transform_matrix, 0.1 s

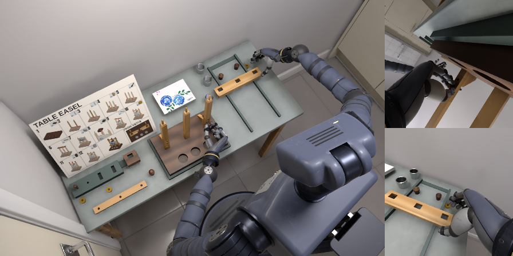R 530 -473 73, 8 40 -91, 98 -21 0, 62, tips 15 8 125, 21 85 125, 4 85 125, -13 86 121, -28 88 109. L 460 -99 99, 93 -36 8, 29 85 43, 5, tips 15 -36 124, 24 -55 125, 6 -57 125, -10 -43 56, -22 -42 51. Base. Camera 105 339 1405, 28 -27 -92, -67 -74 1
right matrix: 0.193 0.978 0.081 0.530 0.894 -0.209 0.397 -0.473 0.405 -0.004 -0.914 0.073; gripper: 0.062; thumb: 0.015 0.008 0.125; index: 0.021 0.085 0.125; middle: 0.004 0.085 0.125; ring: -0.013 0.086 0.121; little: -0.028 0.088 0.109
left matrix: 0.221 0.295 0.930 0.460 0.380 0.852 -0.360 -0.099 -0.898 0.433 0.076 0.099; gripper: 0.005; thumb: 0.015 -0.036 0.124; index: 0.024 -0.055 0.125; middle: 0.006 -0.057 0.125; ring: -0.010 -0.043 0.056; little: -0.022 -0.042 0.051
base: 0.000 0.000 0.000

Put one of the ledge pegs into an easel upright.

right matrix: 0.193 0.978 0.081 0.530 0.894 -0.209 0.397 -0.473 0.405 -0.004 -0.914 0.074; middle: 0.004 0.086 0.125; little: -0.027 0.088 0.109
left matrix: 0.221 0.295 0.929 0.460 0.380 0.852 -0.361 -0.099 -0.898 0.433 0.077 0.100; thumb: 0.015 -0.035 0.124; index: 0.024 -0.056 0.125; middle: 0.006 -0.058 0.125
